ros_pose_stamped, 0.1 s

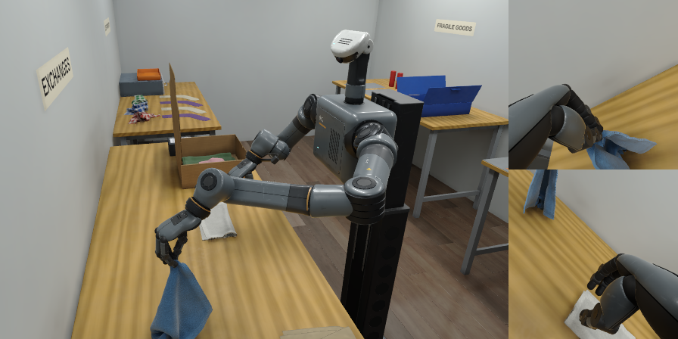R 422 -75 188, 1 2 -100, 98 19 1, 34, tips 17 21 123, 26 72 125, 6 72 124, -15 72 121. L 688 321 253, 7 1 -100, -97 -24 -7, 0, tips 16 -39 123, 23 -46 123, 6 -52 125, -13 -47 121. Base. Camera 691 1153 860, -23 -88 -41, -97 25 1
right_pose: {position: {x: 0.4222, y: -0.0751, z: 0.1881}, orientation: {x: -0.637, y: -0.771, z: -0.009, w: 0.004}}
right_gripper: {position: 0.0343}
right_thumb: {thumb_x: 0.0170, thumb_y: 0.0212, thumb_z: 0.1234}
right_index: {index_x: 0.0258, index_y: 0.0719, index_z: 0.1245}
right_middle: {middle_x: 0.0056, middle_y: 0.0721, middle_z: 0.1245}
right_ring: {ring_x: -0.0148, ring_y: 0.0721, ring_z: 0.1214}
left_pose: {position: {x: 0.6880, y: 0.3212, z: 0.2527}, orientation: {x: -0.786, y: 0.617, z: -0.025, w: 0.028}}
left_gripper: {position: 0.0000}
left_thumb: {thumb_x: 0.0163, thumb_y: -0.0388, thumb_z: 0.1232}
left_index: {index_x: 0.0234, index_y: -0.0461, index_z: 0.1234}
left_middle: {middle_x: 0.0056, middle_y: -0.0520, middle_z: 0.1254}
left_ring: {ring_x: -0.0126, ring_y: -0.0473, ring_z: 0.1214}
base: {forward: 0.0000, left: 0.0000, turn_left: 0.000}

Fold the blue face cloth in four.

right_pose: {position: {x: 0.4223, y: -0.0752, z: 0.1887}, orientation: {x: -0.637, y: -0.771, z: -0.009, w: 0.003}}
right_gripper: {position: 0.0342}
right_thumb: {thumb_x: 0.0170, thumb_y: 0.0211, thumb_z: 0.1234}
right_index: {index_x: 0.0256, index_y: 0.0719, index_z: 0.1245}
right_ring: {ring_x: -0.0147, ring_y: 0.0721, ring_z: 0.1214}
left_pose: {position: {x: 0.6884, y: 0.2945, z: 0.2805}, orientation: {x: -0.744, y: 0.666, z: -0.031, w: 0.028}}
left_thumb: {thumb_x: 0.0220, thumb_y: -0.0724, thumb_z: 0.1062}
left_index: {index_x: 0.0215, index_y: -0.0285, index_z: 0.1149}
left_middle: {middle_x: 0.0056, middle_y: -0.0394, middle_z: 0.1191}
left_ring: {ring_x: -0.0130, ring_y: -0.0471, ring_z: 0.1213}
